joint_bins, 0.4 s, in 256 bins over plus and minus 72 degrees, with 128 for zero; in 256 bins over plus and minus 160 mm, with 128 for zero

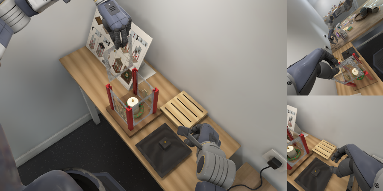R joints 88 60 -92 112 68 -56 27, 449 -242 233, -1 42 -91, 100 2 0, 16, tips 15 31 125, 24 62 125, 7 63 126, -10 41 66, -22 40 59. L joints 41 83 -64 77 115 -91 -57, 489 124 391, -2 -11 -99, 11 99 -11, 0, tips 14 -41 124, 23 -53 124, 6 -53 124, -10 -43 56, -22 -42 51. Torso joints 689. Base. Camera 138 -306 900, 42 36 -83, 67 -74 1

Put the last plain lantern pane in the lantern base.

128 128 128 128 128 128 128 44 128 128 128 128 128 128 128 128 128 128 128 128 128 128 128 125 128 127 124 129 124 125 0 128 128 128 128 128 128 128 128 128 128 128 128 128 128 128 128 128 128 128
